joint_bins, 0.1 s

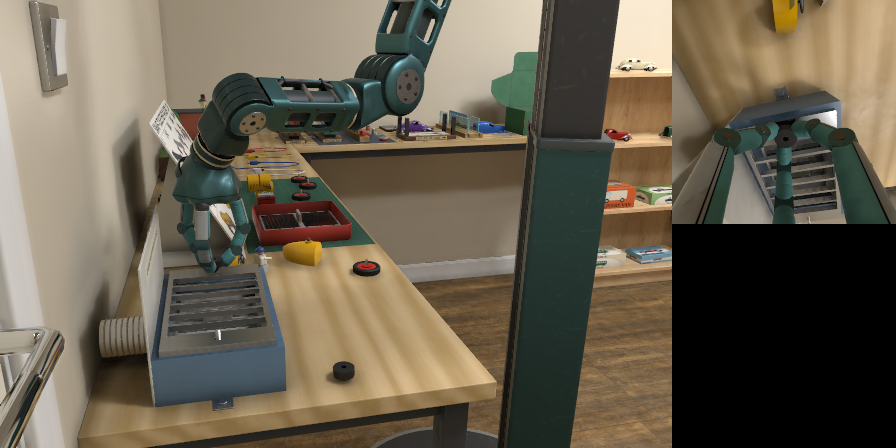R joints -52 18 77 -38 -80 -109, 396 300 87, 1 1 -100, -96 28 0, 19, tips 0 -16 152, 17 10 152, -15 9 152. Torso joints 809. Base. Camera 20 1047 401, 23 -92 -30, -97 -24 0

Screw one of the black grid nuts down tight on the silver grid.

128 139 109 128 106 165 7 128 128 128 128 128 128 128 128 128 128 128 128 128
